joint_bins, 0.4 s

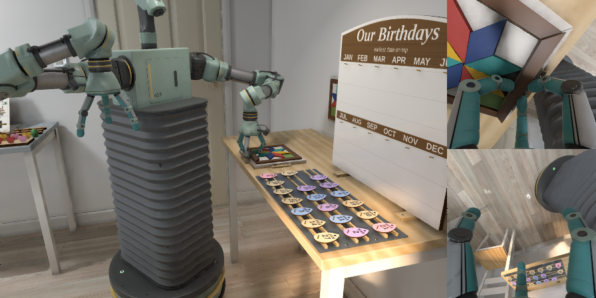R joints 99 80 -70 139 -118 137 100, 275 -354 258, 0 0 -100, 0 100 0, 142, tips 0 -82 147, 71 41 147, -71 41 147. L joints 67 53 -88 133 -143 105 -21, 339 217 23, -2 -2 -100, 38 -93 1, 25, tips 0 20 132, 19 -10 133, -18 -9 133. Torso joints 311. Base. Camera 1110 -810 468, -63 71 -31, 75 66 -4

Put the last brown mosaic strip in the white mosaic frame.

128 128 128 128 128 128 128 255 128 128 128 128 128 128 128 128 128 127 128 129 125 132 125 126 19 128 128 128 128 128 128 128 128 128 128 128 128 128
